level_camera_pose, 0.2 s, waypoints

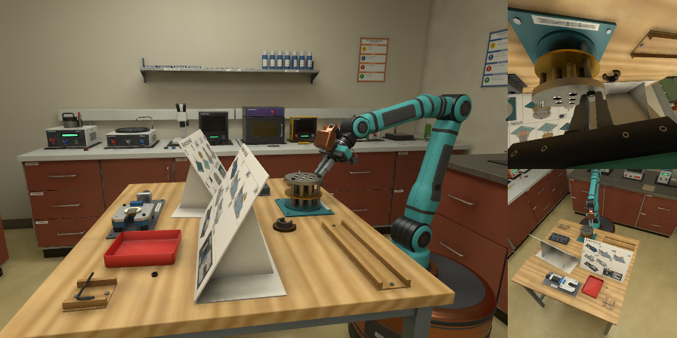R 242 270 1080, -63 68 -38, 52 0 -86, 12. Base. Camera 1262, 0 23 97, 100 0 0
R560568520437568462552500414012 B500500500

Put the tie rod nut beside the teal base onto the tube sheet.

R560568520437568463552500414022 B499500500
